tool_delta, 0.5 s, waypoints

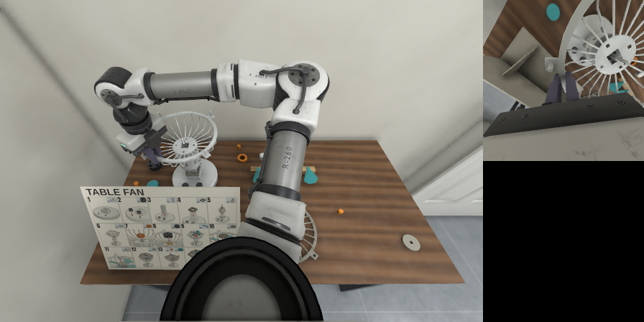R -252 437 359, 0 100 0, 48 0 87, 10. Base. Head 0 52. Camera 699, 0 78 62, 100 0 0

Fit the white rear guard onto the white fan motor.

R501499511500500500490 B500500500 E499499
